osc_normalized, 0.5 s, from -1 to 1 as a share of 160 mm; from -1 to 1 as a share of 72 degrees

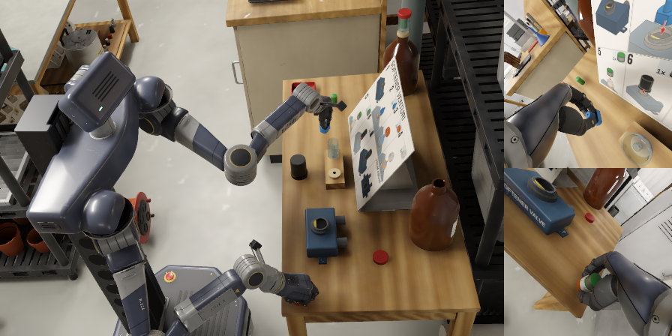R 506 -175 20, 0 0 -100, 95 31 0, 27, tips 15 24 124, 24 66 126, 6 67 125, -10 43 56, -22 42 51. L 550 434 103, 0 0 -100, -24 -97 0, 6, tips 16 -36 125, 24 -57 125, 6 -57 126, -10 -41 57, -21 -41 52. Base. Camera 666 -978 1462, -18 65 -74, 98 13 -13

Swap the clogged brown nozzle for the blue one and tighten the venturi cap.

[0.000, 0.000, 0.000, 0.000, 0.000, 0.000, 0.75, 0.000, 0.000, 0.000, 0.000, 0.000, 0.000, 0.000, 0.000, 0.000, 0.000, 0.000, 0.000, 0.000, 0.000, 0.000, -0.183, -0.526, 0.269, 0.001, -0.002, -0.540, 1.00, 0.000, -0.019, -0.012, -0.007, 0.019, -0.003, 0.004, 0.011, -0.003, 0.001, -0.008, -0.008, 0.000, 0.000, 0.000, 0.000, 0.000, 0.000]
